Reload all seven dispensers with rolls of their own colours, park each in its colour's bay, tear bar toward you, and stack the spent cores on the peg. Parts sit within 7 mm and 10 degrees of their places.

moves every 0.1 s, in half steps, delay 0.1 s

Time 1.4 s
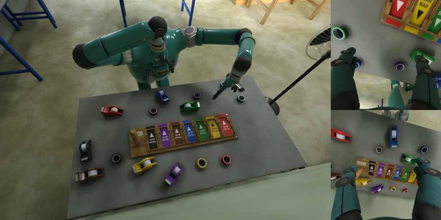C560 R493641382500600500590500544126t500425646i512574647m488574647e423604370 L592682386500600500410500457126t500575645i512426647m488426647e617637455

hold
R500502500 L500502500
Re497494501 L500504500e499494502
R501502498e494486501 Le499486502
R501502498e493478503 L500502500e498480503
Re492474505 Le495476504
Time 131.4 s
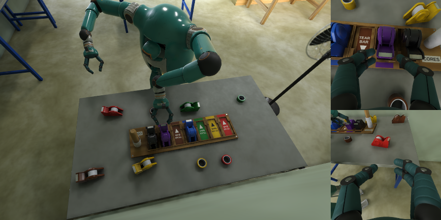C560 R389686432528551419405500468036t500473645i512526646m488527647e379645553 L499698346510574433402496480046t500532645i512469647m488469646e545606366

L479430441515456569500
L471442419519452574500
L466468406521450574500
L462488397525448571500e532524499
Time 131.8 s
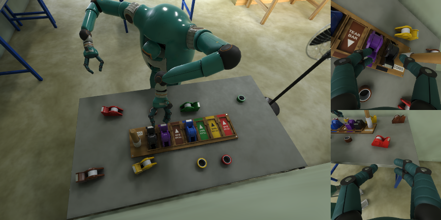C560 R389686432528551419405500468036t500473645i512526646m488527647e379645553 L493683336493581441424458451061t500540645i512461647m488462646e564602369

L460498393529450569500e507526493
L458500392532450568500e493534486
L462510394539448566500e480544480
L463522399542448563500e469552478
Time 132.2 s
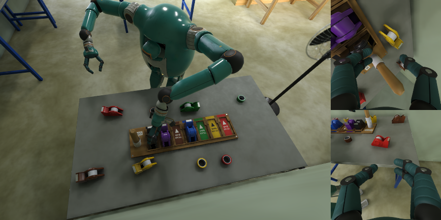C560 R389686432528551419405500468036t500473645i512526646m488527647e379645553 L484681313470583452477445420062t500540645i512461646m488461646e567608368

L466538409543450562500
L470560421546454558500
L477566440543462547500
L485556461533472533500
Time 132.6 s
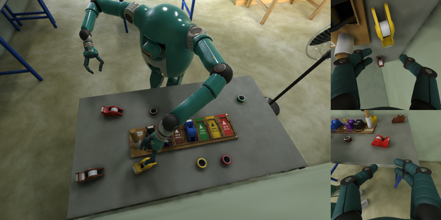C560 R389686432528551419405500468036t500473645i512526646m488527647e379645553 L476690291445577466534483408062t500540645i512461646m488461646e558628362

L490538482520484520500
L496520495
L497506501501498503500
L499502502
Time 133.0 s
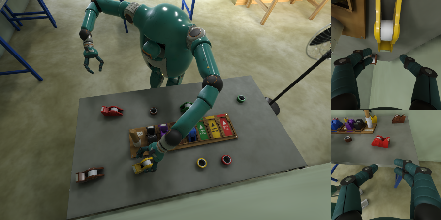C560 R389686432528551419405500468036t500473645i512526646m488527647e379645553 L474696287439573470545500411062t500540645i512461646m488461646e555635361

hold
L497510498
L487524494
L475538491
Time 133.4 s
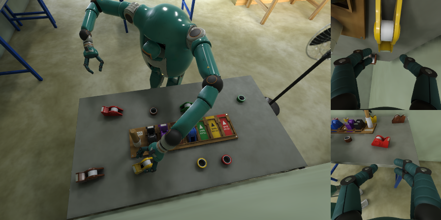C560 R389686432528551419405500468036t500473645i512526646m488527647e379645553 L474698287439573469545500411062t500540645i512461646m488461646e553637361

L468546487
L468544487t500492500i500508500m500508500
L473538487t500488500i500512500m500512500
L480522490t500488500i500512500m500512500
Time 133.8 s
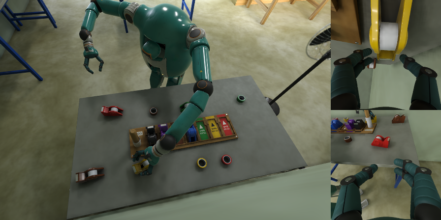C560 R389686431528551419405500468036t500473645i512526646m488527647e379645553 L467707284439573470545501411055t500537645i512464647m488464646e542646362

Lt500496500i500503500m500503500
Lt500494499i500504499m500504499
Lt500485495i500511497m500511497
Lt500476492i500518495m500518495
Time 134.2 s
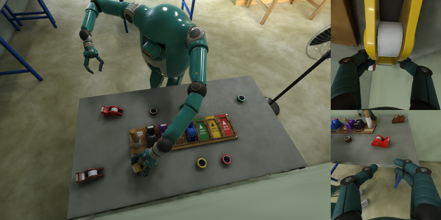C560 R389686432528551419405500468036t500473645i512526646m488527647e379645553 L465709283439573469545500411041t500529645i512471646m488471646e540647362

Lt500477492i500518495m500519495
L500498500t500476492i500520495m500520495
L502482501499502497500
L504464505498504496500
L519450522496516488500
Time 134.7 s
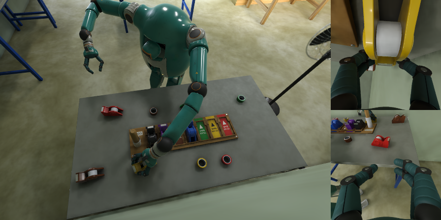C560 R389686431528551419405500468036t500473645i512526646m488527647e379645553 L466707284439573470544499410038t500528645i512472646m488472646e542644361

L541448543493532474500
L558450561491546466500
L569458573491556459500
L573460578493562460500
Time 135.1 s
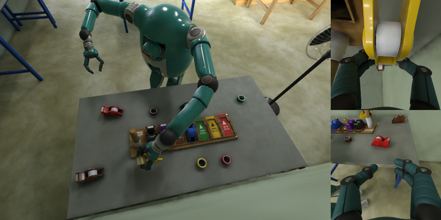C560 R389686432528551419405500468036t500473645i512526646m488527647e379645553 L476696294449583479518487402038t500528645i512472647m488472646e555629362

L572460580496566462500
L572460580500568464500
L572460580505570467500
L566462581509572472500
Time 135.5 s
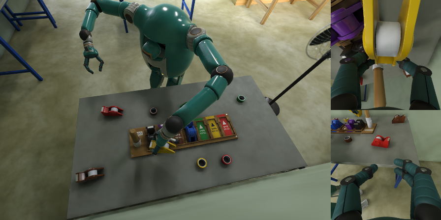C560 R389686432528551419405500468036t500473645i512526646m488527647e379645553 L492688312468595497466485407038t500528645i512472647m488472646e566620365

L558468583512572474500e521472511
L547474585514572478500e512476508
L539478587519574481500e506484506
L528484590521572485500
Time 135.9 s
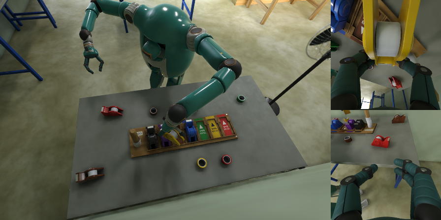C560 R389686432528551419405500468036t500473645i512526646m488527647e379645553 L505682331489598516422502438038t500528645i512472647m488472646e570615367

L518488593526572489500
L508498594530570491500
L498502594532568495500
L486508598536566500500
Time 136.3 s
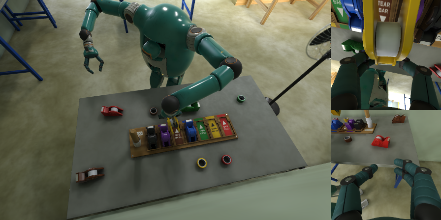C560 R389686432528551419405500468036t500473645i512526646m488527647e379645553 L509680349508594533403515481038t500528645i512472647m488472646e568615366

L480512601539564502500
L472518599543560504500e443524485
L465520594542554506500
L470518576534542506500
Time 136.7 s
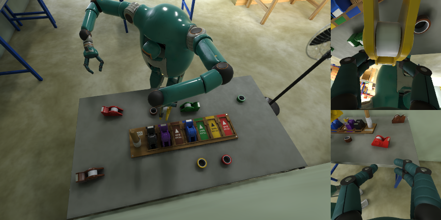C560 R389686432528551419405500468036t500473645i512526646m488527647e379645553 L505682371528582549406512533038t500528645i512472647m488472646e559619363

L481512552524528504500
L490506527513512501500
hold
hold
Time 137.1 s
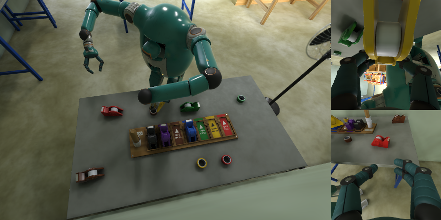C560 R389686432528551419405500468036t500473645i512526646m488527647e379645553 L501685383538573557417501555038t500528645i512472647m488472646e550625362

hold
hold
hold
B498503504
B496508511
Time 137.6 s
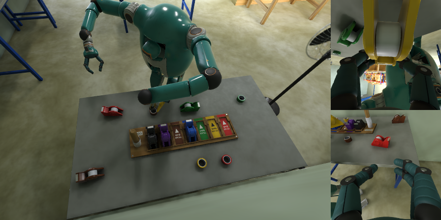C560 R389686431528551419406500467036t500473645i512526646m488527647e379645552 L501685383538573557416501554038t500528645i512472647m488472646e551625362

B492515520
B489521528
B487526535
B485529540
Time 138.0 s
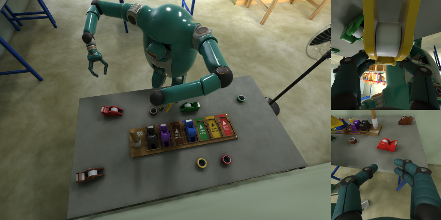C560 R403686421535551421408500460036t500473645i512526646m488527647e384645541 L519685382533573560412501547038t500528645i512472647m488472646e570625365

B482531544
B481533547
B481534548
B482533547
